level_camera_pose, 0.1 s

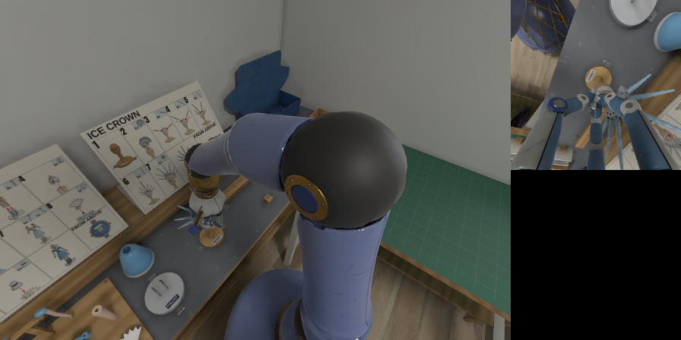R -134 570 335, -10 99 3, -75 -9 65, 2, tips 0 -11 147, 6 5 147, -7 5 146. Base. Camera 726, 0 73 69, 100 0 0
R467642334490599503425491565002t500500500i500500500m500500500 B500500500

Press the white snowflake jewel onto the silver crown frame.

R466644335489599503425490565000t500506497i495495497m504497497
